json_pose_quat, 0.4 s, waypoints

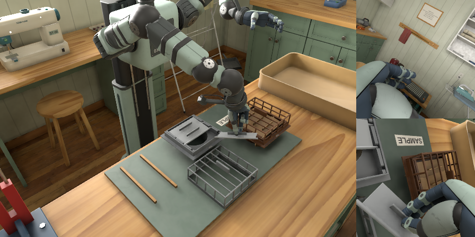R 607 -169 127, 27 -21 -94, -24 93 -27, 0, tips 12 33 104, 19 43 105, 5 44 104, -8 36 47. L 513 128 352, 70 -71 -12, -71 -70 -5, 81, tips 13 10 103, 18 -89 104, 3 -89 105, -11 -90 102. Base. Camera 928 -780 705, -54 58 -61, 75 66 -3
{"right": {"position": [0.607, -0.169, 0.127], "rotation": [0.118, -0.139, 0.975, -0.124], "gripper": 0.000, "thumb": [0.012, 0.033, 0.104], "index": [0.019, 0.043, 0.105], "middle": [0.005, 0.044, 0.104], "ring": [-0.008, 0.036, 0.047]}, "left": {"position": [0.513, 0.128, 0.352], "rotation": [0.240, 0.683, -0.306, 0.619], "gripper": 0.081, "thumb": [0.013, 0.010, 0.103], "index": [0.018, -0.089, 0.104], "middle": [0.003, -0.089, 0.105], "ring": [-0.011, -0.090, 0.102]}, "base": [0.000, 0.000, 0.000]}

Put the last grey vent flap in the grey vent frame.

{"right": {"position": [0.566, -0.186, 0.129], "rotation": [0.064, -0.358, 0.921, -0.141], "thumb": [0.013, 0.044, 0.101], "index": [0.018, 0.038, 0.103], "middle": [0.005, 0.040, 0.102], "ring": [-0.008, 0.035, 0.048]}, "left": {"position": [0.514, 0.127, 0.351]}}
